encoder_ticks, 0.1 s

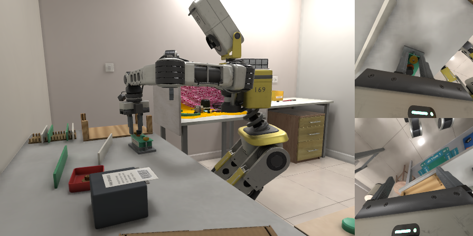R joints 101 52 -76 129 -70 103 -99, 310 -171 915, 0 0 -100, 0 100 0, 110. L joints 95 36 -96 98 -86 86 7, 454 135 805, 0 0 -100, -82 -57 0, 28. Torso joints 259. Base. Camera 284 1124 1022, 0 -99 -17, -100 1 -2
3192,2637,1185,3519,1247,3218,917,110,3128,2453,954,3164,1065,3030,2126,28,259,0,0,2048

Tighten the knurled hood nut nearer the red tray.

3191,2636,1184,3520,1247,3217,918,110,3140,2457,962,3167,1077,3043,2137,28,259,0,0,2048
